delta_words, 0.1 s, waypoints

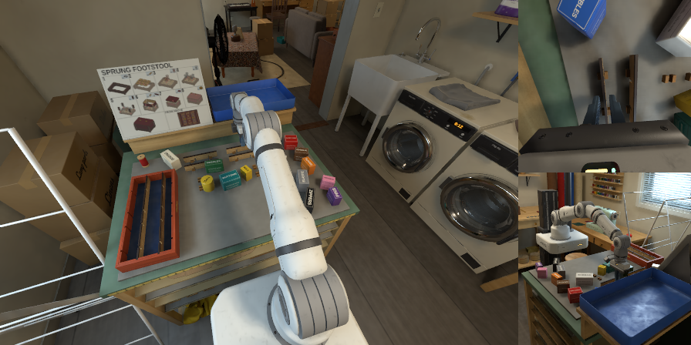R -84 649 811, 0 100 0, 31 0 -95, 17. Base. Camera 715, 0 73 68, 100 0 0

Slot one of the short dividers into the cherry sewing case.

R down 24 tipaway 0 B500500500
